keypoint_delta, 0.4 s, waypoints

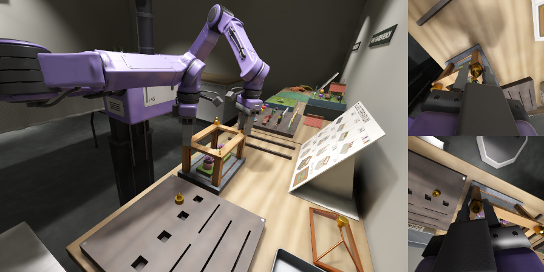R -36 266 528, 0 100 0, -5 0 100, 34. L 170 265 635, 0 100 0, 33 0 -94, 34. Base. Camera 392, 3 43 90, 100 -7 0

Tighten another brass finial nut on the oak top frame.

R501500500508500538488500462 L500500499500499540503499462 B500500500
